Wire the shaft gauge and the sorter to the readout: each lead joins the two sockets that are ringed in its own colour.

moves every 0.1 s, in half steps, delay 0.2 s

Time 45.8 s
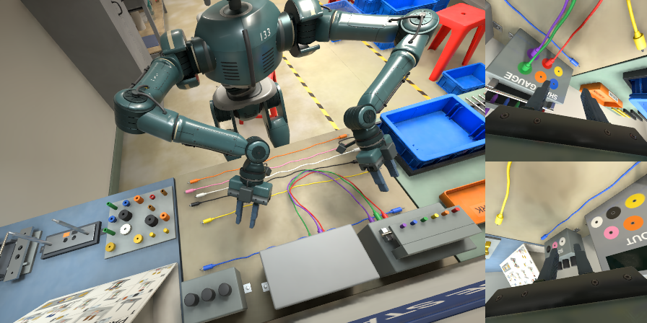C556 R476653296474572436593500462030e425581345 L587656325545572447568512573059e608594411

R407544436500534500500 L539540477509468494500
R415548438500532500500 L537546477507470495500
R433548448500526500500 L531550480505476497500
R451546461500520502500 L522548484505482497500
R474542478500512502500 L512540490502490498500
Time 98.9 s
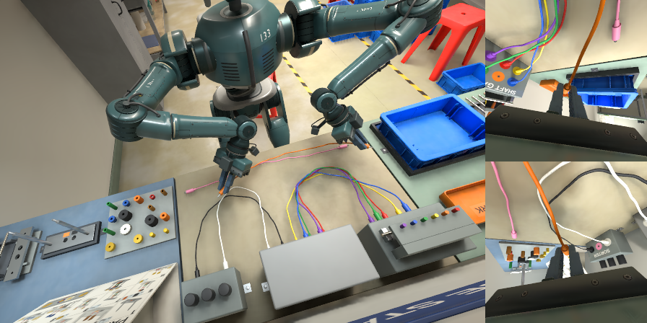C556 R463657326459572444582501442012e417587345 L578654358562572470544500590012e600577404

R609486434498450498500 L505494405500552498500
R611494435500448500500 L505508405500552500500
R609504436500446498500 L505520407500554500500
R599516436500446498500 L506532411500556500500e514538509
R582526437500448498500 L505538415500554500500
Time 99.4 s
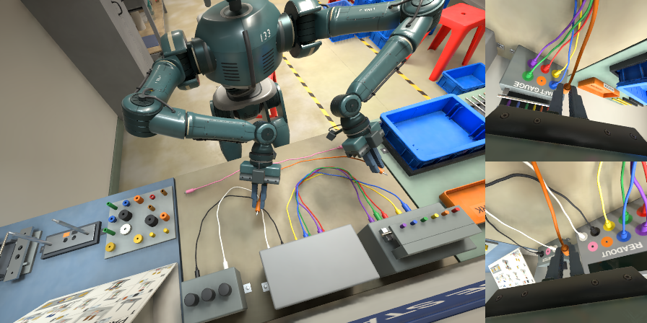C556 R492653308488572432599501483012e429584344 L580652333543572445579499561012e605581409

R559532441498456498500 L509542424500544502500
R538532444498468498500 L509538436500532502500
R519526455500482498500 L507530455500518500500
R508518469500492500500 L506520469500508500500
R503510484500498500500 L503508484
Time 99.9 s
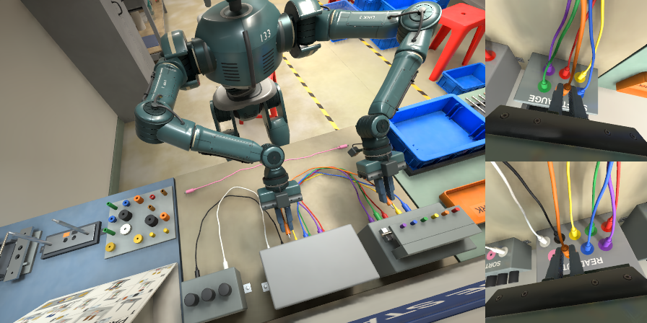C556 R509660292515572432598500522012e433591343 L582661312519571433596500526012e605589407

hold
hold
hold
L500502500
hold
R498500500
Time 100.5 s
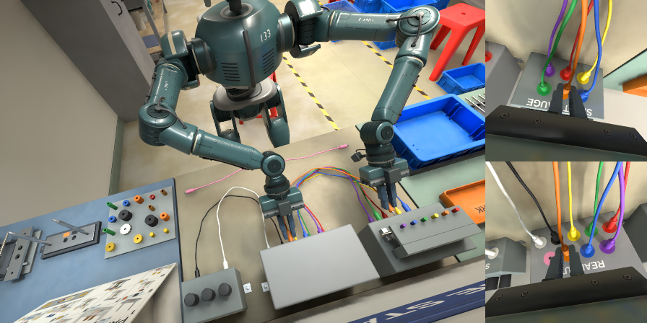C556 R509661290515572432597500523012e434592343 L583662310518571432597500525012e605589406

hold
R498500500
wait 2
L500498500500502500500
R501500496 L499498496
R504500493 L499500494
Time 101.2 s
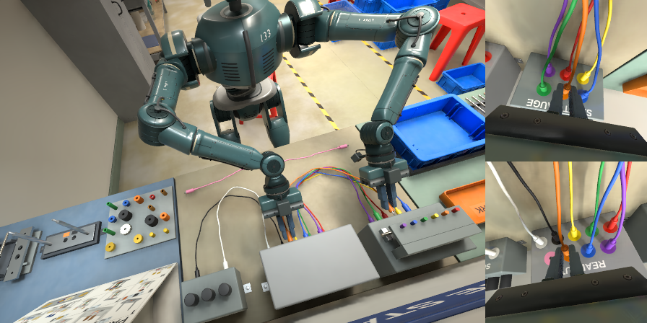C556 R509661290515572432597500523012e434592343 L583662310518571432597500525012e605589406

R504500491 L500502490
R504500491500498498500 L502500490
R504500489 L504498489
R503500486 L502498488
R503498486 L503498486
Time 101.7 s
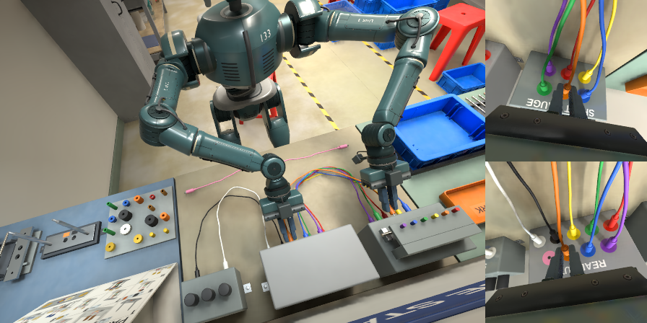C556 R510661288517572432597499523012e434592343 L583662308517572432597500525012e604589405

R503498484 L503498484
R504498480496500499500 L506498481
R504498482 L504498482496502501500
R504498478 L504498478
R505498475 L505498475
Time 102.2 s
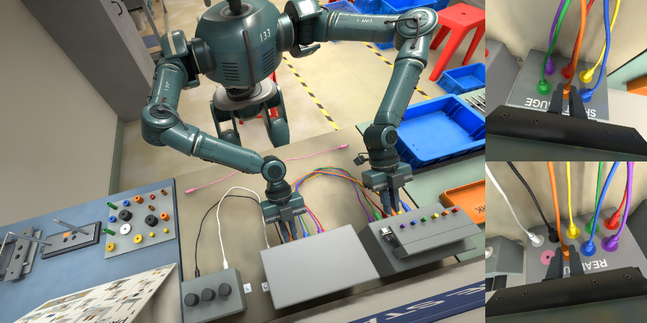C556 R510661286516572433597500523012e435593343 L583662307517572433597500525012e603590403

R506496471494500499500 L506496471
R507496467 L506496469494500499500
R506496469492500498500 L506496469492500498500
R509494465 L509494465
R510494459491500496500 L510494461490500498500
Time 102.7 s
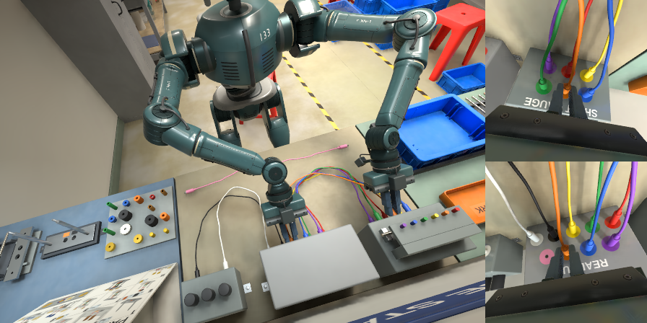C556 R511661285516572433597500523012e436593343 L584662305517572433597500524012e602590402

R502508492502500500500 L502508492502500500500
hold
L502508492
hold
R502508490
